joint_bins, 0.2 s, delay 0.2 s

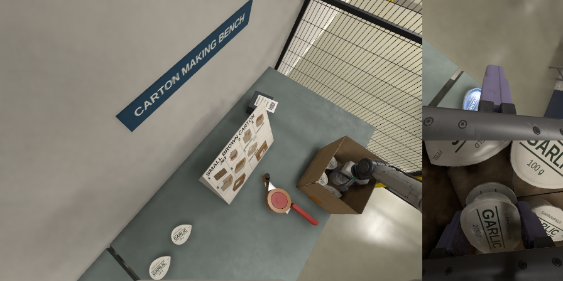R joints 40 64 -92 57 99 -38 30, 359 -626 925, 0 0 -100, 65 76 0, 62. L joints -20 12 -125 104 -19 -58 31, -361 -82 1097, -45 -58 -68, -88 14 46, 0. Torso joints 641. Base. Head 0 69. Camera 216 0 1764, 36 0 -93, 0 -100 0

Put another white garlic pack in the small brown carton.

128 128 128 128 128 128 128 203 128 128 128 128 128 128 128 1 128 128 128 128 128 128
